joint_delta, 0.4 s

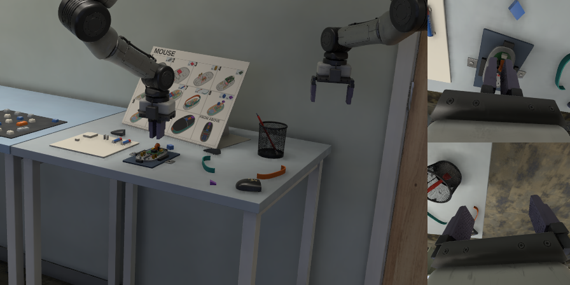R joints -57 7 2 133 5 -76 29, 55 -265 197, 0 0 -100, -43 -90 0, 94. L joints -1 42 -63 101 18 -59 21, 208 221 66, 6 -4 -100, -65 -76 0, 11. Torso joints 701. Base. Camera -1479 734 542, 89 -37 -27, -36 -93 6

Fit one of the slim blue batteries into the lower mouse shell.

L433471656483448519758543 B500500500
